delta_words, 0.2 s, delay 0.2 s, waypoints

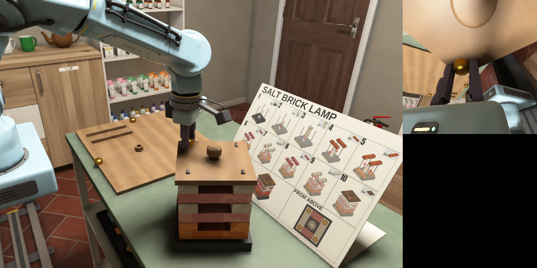R -28 336 610, -1 100 0, -34 0 -94, 25. Base. Camera 544, 1 46 89, 100 -2 0

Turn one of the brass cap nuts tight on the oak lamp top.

R left 7 away 7 cw 48 close 25 B500500500
